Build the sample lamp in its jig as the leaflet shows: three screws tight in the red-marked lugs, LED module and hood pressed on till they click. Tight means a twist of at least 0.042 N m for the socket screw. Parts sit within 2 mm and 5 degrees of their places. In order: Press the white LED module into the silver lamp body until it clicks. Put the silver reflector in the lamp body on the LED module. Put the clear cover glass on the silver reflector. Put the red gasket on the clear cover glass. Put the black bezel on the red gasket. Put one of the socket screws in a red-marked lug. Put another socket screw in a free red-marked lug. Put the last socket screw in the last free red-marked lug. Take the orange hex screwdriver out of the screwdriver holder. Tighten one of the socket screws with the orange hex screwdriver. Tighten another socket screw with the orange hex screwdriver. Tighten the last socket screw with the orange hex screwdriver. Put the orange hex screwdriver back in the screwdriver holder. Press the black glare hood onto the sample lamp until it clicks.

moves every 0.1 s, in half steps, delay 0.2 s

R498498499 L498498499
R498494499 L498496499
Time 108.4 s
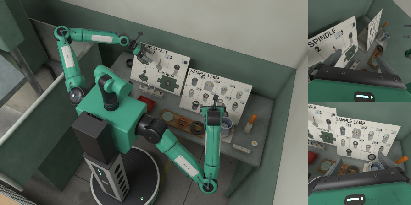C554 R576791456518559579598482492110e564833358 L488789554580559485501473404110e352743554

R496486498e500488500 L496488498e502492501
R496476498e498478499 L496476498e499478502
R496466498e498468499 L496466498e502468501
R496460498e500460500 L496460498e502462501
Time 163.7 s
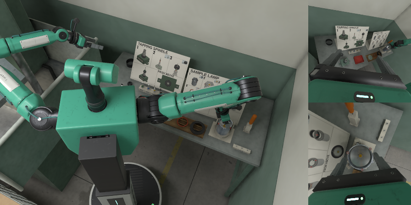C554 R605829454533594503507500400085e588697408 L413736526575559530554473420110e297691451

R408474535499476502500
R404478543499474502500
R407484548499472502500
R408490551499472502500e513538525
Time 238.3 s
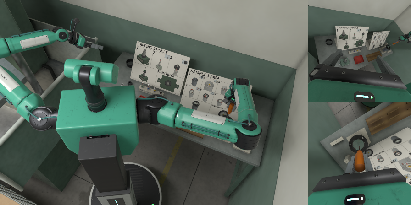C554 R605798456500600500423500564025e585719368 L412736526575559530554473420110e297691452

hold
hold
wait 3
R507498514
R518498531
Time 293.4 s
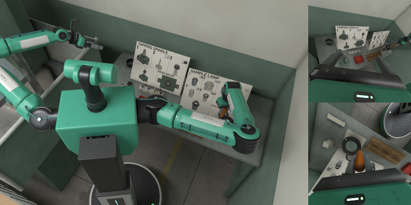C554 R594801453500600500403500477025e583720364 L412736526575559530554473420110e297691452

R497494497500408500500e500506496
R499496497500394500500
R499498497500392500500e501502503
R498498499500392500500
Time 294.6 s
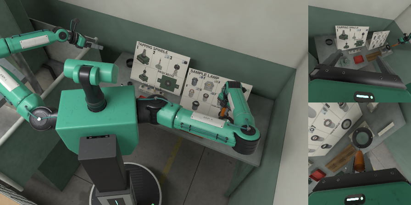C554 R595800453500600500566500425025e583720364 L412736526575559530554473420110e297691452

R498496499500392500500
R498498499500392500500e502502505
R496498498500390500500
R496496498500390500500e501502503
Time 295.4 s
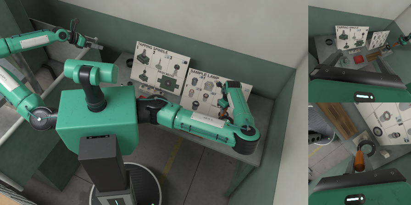C554 R594800453500600500570500572025e583721364 L412736526575559530554473420110e297691452

R497498497500392500500
R497498497500390500500e501502503
R497496497499390502500
R497496497497392501500e502502501
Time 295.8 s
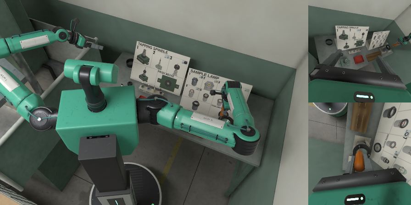C554 R594800453500600500495500600025e583721364 L412736526575559530554473420110e297691452

R497498497498400499500
R499498497500436500500
R499498497500478500500
hold
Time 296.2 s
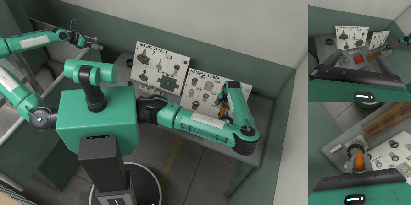C554 R594800453500600500425500566025e583721364 L412736526575559530554473420110e297691452

hold
R497502497500510500500e502508501
R496506498500524500500
R498504499503556499500
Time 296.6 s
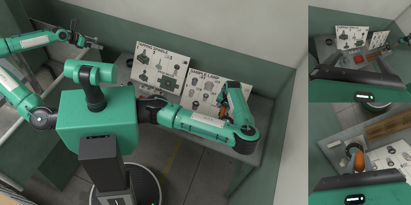C554 R594800453500600500418500558025e583721364 L412736526575559530554473420110e297691452

R498500499503590499500e500502500
R498500499503606499500
R500500500502608501500e501502503
R500500500502608501500
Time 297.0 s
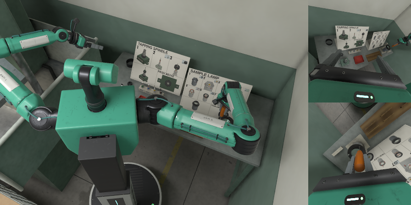C554 R594801453500600500449500586025e583721364 L412736526575559530554473420110e297691452

R500500500503608499500e501504503
R498500499501610498500
R501500498503610499500e500504500
R501500498503608499500
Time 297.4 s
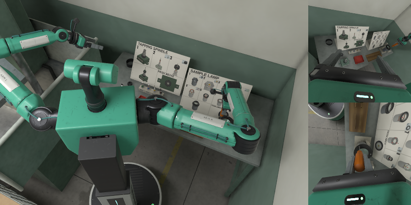C554 R594801453500600500528500596025e583721364 L412736526575559530554473420110e297691452

R501500498503608499500e500502500
R501500498501608498500
R501500498501610498500e501504503
R500500496501610498500
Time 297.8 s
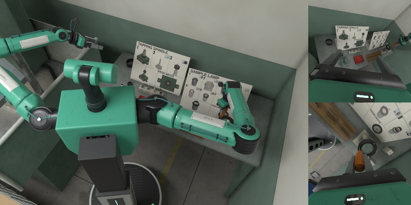C554 R594801453500600500589501545025e583721365 L412736526575559530554473420110e297691452

R500500496503608499500e498502495
R500500496503608499500
R499500497501608498500e501500503
R499500497501610498500
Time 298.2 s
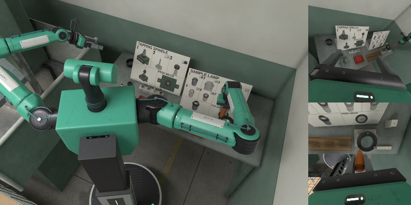C554 R594801453499600500593501464025e583721364 L412736526575559530554473420110e297691452

R499500497501608498500e501502503
R500500496501610498500
R500500496501610498500e501504503
R497500497501608498500
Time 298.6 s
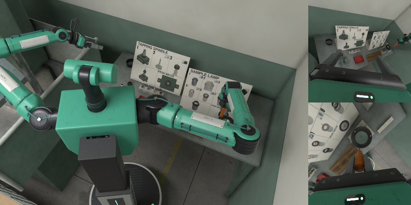C554 R594801453500600500538500407025e583721364 L412736526575559530554473420110e297691452

R497500497501608498500e500500500
R497500497500608500500
R499500497500610500500e502506501
R497500497500608500500
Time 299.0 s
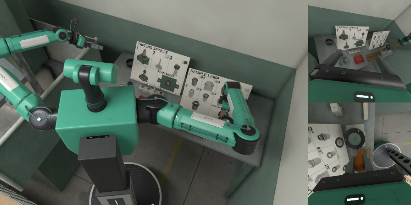C554 R594802453500600500458500409025e583721364 L412736526575559530554473420110e297691452

R497500497501600498500
R497500497501564498500
R499500497500522500500
hold
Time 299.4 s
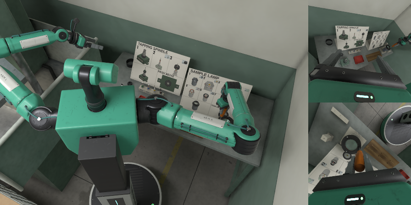C554 R594802453500600500405500468025e583720364 L412736526575559530554473420110e297690452

hold
R499494497500490500500e500508496
R499490497500476500500
R499490497500442500500
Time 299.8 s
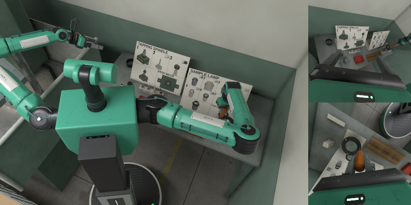C554 R594802453500600500403500477025e583720364 L412736526575559530554473420110e297690452

R499494497500408500500e500500500
R499496497500394500500
R499498497500392500500e501504503
R499498497500392500500
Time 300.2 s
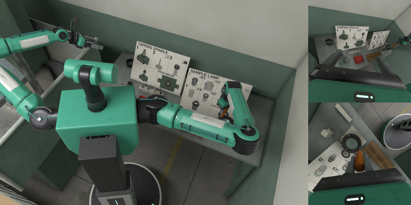C554 R594800453500600500420500439025e583721363 L412736526575559530554473420110e297691452

R498498499500392500500e502504505
R498498499500392500500
R498496499499392502500e502504501
R499496497499392502500
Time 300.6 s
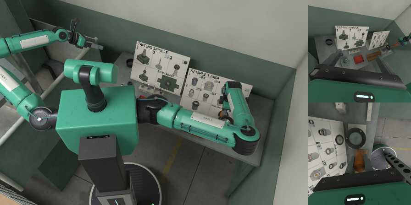C554 R594800453500600500490500401025e583721363 L412736526575559530554473420110e297691452

R498498499500390500500e502504505
R498498499500392500500
R498498499500392500500e502504505
R499498497500392500500
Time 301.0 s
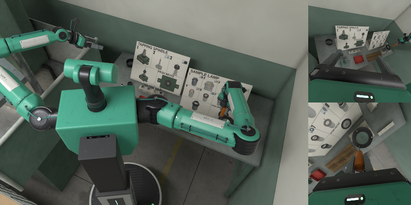C554 R595800453500600500566500425025e583721364 L412736526575559530554473420110e297691452

R498498499500390500500e501504498
R496496498500390500500
R496496498499392502500e502504505
R497498497499392502500
